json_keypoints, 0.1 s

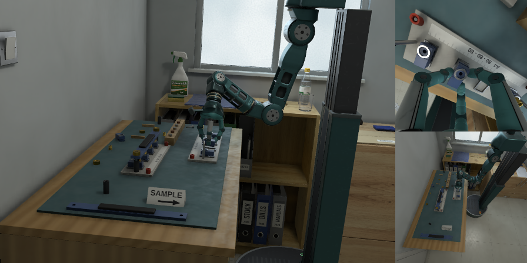R 402 113 910, 5 3 -100, -1 -100 -3, 29, tips 0 -26 153, 18 11 152, -18 10 152. Base. Camera 302 1755 1409, 9 -96 -27, -99 -10 5
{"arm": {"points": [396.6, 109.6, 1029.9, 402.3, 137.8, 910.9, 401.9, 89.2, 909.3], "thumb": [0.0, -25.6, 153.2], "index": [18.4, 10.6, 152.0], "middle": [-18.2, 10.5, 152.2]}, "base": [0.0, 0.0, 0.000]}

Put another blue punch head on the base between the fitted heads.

{"arm": {"points": [395.2, 110.1, 1019.0, 400.9, 130.8, 899.7, 400.5, 97.2, 898.6], "thumb": [0.0, -16.4, 149.9], "index": [16.6, 5.7, 150.5], "middle": [-16.0, 5.4, 150.3]}, "base": [-0.1, 0.0, 0.000]}
